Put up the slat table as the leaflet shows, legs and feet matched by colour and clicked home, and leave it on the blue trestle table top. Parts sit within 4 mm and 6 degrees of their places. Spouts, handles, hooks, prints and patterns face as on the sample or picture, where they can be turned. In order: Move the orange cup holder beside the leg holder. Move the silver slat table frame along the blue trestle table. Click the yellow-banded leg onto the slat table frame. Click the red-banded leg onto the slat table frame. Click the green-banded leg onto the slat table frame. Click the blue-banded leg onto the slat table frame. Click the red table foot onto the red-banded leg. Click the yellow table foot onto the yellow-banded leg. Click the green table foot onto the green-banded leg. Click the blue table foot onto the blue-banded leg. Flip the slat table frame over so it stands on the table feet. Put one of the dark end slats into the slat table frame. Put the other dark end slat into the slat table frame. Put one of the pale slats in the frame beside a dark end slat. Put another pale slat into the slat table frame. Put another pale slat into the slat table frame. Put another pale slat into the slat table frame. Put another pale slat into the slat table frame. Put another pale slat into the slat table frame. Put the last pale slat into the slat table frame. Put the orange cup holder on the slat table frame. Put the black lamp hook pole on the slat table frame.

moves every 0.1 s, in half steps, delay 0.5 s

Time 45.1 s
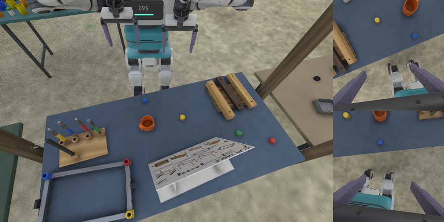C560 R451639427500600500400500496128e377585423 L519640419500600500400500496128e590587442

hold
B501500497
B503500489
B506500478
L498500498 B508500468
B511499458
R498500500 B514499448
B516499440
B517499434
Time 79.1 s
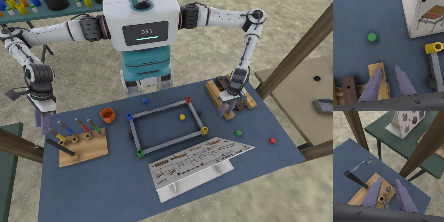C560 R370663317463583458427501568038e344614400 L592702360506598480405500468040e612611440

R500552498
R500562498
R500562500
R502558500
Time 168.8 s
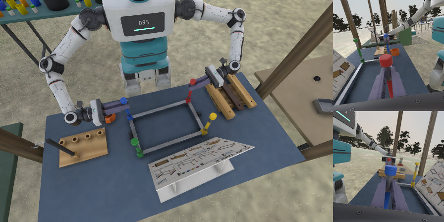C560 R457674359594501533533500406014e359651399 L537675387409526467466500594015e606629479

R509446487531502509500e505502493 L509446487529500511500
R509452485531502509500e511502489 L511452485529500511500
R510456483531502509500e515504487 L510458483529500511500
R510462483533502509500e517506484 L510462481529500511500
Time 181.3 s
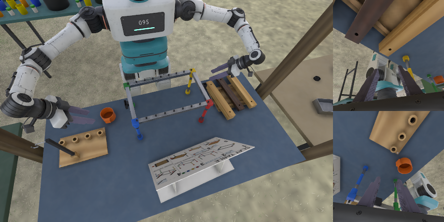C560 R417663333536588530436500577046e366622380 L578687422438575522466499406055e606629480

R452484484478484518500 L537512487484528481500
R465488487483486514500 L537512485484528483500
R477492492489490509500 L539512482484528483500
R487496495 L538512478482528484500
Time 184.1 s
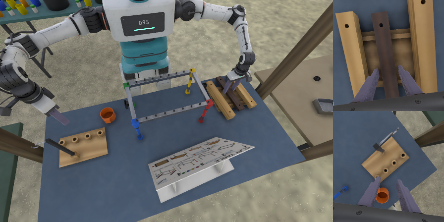C560 R393657326500600501416499555046e357612387 L610709409500600500407500464055e606627482

hold
hold
L500498500
L500488500
L496474498
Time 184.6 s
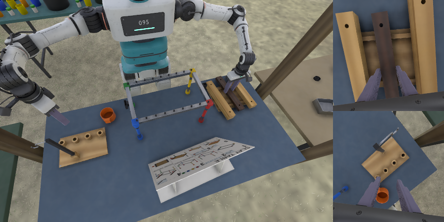C560 R393657326500600501416499555046e357612387 L610709409500600500407500464040e606627482

L479458494
L463444487
L446430483500500502500
L436422482
L434420480
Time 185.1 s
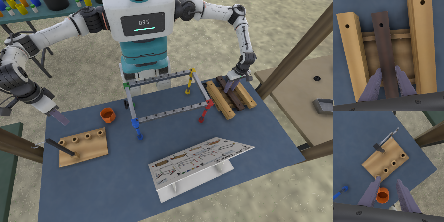C560 R393657326500600501416499555046e357612387 L610708409500600500407500464040e606626482

L434420478
L432420478500502500500e499522442
L430422478e500500434
L428422477e499490428
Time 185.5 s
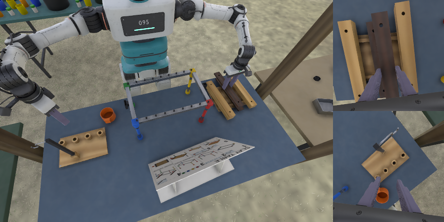C560 R393657326500600501416499555046e357612387 L601694406500600500407500464040e606625481

L425426475500502502500e497484424
L421430475e495468422
L417436473e493452424
L411448472e487450423
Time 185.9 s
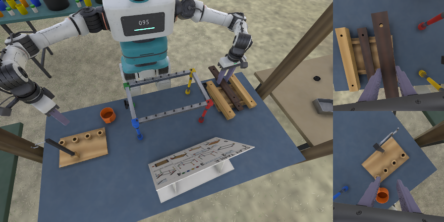C560 R393657326500600501416499555046e357612387 L586677401500600500406500465040e606631472

L405458471500502502500e481454421
L401468469e473450420
Re500500500 L398478465e465446423
L398486465498502502500e459440429
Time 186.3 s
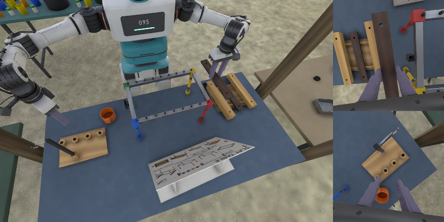C560 R393657326500600501416499555046e357612387 L569661396500600500406500466040e605627455

L398492463e454438434
L400494461498502502500e446438437
L400496461e438456433
L398500461498502502500e429476432
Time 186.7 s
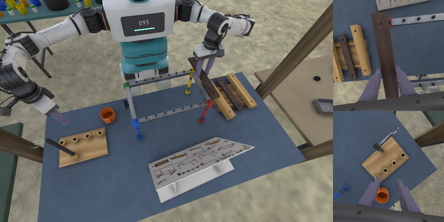C560 R393656326500600501416499555046e357612387 L548653390500600501406500467040e601616437

L398502459
L398502461498502502500
L398504461
L400506461498502500500
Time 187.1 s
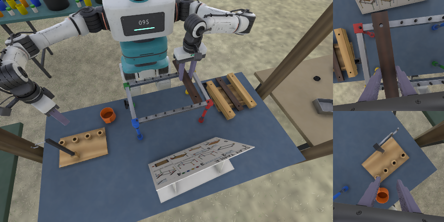C560 R393656326500600501416499555046e357613387 L526651382500600501405501468040e590603422

L400508461498502500500
L398508461
L400508463498502502500
L405508467e408496482
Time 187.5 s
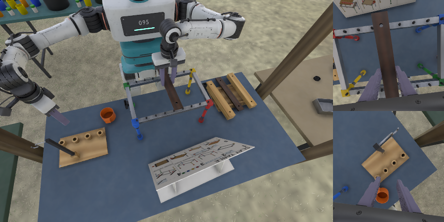C560 R393657326500600501416499555046e357613387 L504651374500600501405500469040e573599407

L413508468
L431506474
L454504482498502502500
L477502490
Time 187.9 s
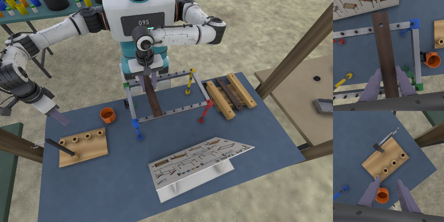C560 R393657326500600501416499555046e357613387 L481653365500600501405501469040e551598397

hold
hold
hold
L500516500
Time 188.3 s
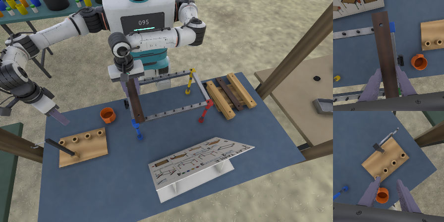C560 R393657326500600501416499555046e357613387 L464655360500600501405500470040e531598394

L500530500
L500528500
L500520498
L500518500
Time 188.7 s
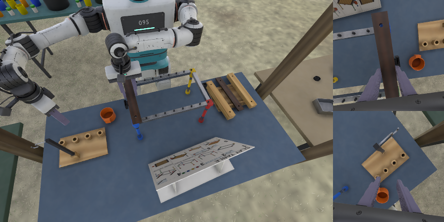C560 R393657326500600501416499555046e357613387 L463655359499600500404499471040e528598394

L500518500500500500516
L500512500
hold
hold
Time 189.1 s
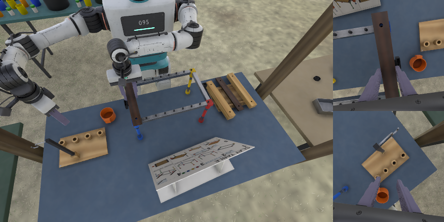C560 R393657326500600501416499555046e357613387 L462660359499600500404499471040e529601394

hold
hold
L502490500
L504478502
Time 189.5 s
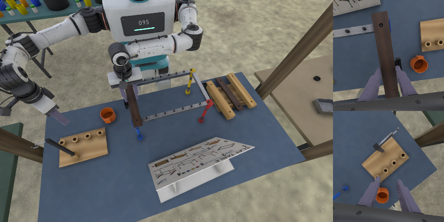C560 R393657326500600501416499555046e357613387 L462663359499600500404499471052e529603394

L525472508
L550474517e555482505
L579482527e583484510
L595490531500498498500
L602496535
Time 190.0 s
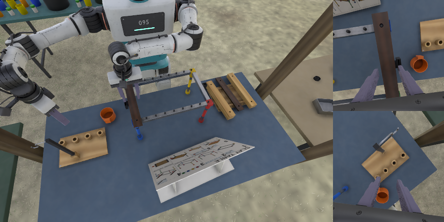C560 R393657326500600501416499555046e357613387 L463662359499600500404499471056e529603394

L602500537
L604502537
L604504535502498500500
L604504535e591506552
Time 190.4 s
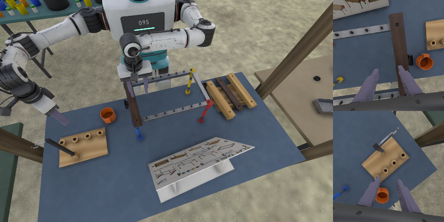C560 R393657326500600501416499555046e357613387 L475657363499600499404499471056e541599395

L602504535e586504558
L602502537
L602504537
L604502535502498500500
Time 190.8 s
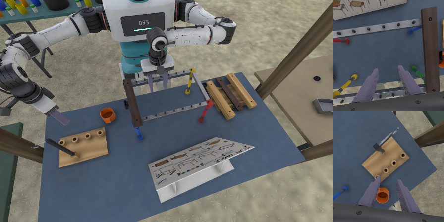C560 R393657326500600501416499555046e357613387 L498657371499600499405499470056e563601401

L602502535
L602502535
L602504535
L602502535500498498500
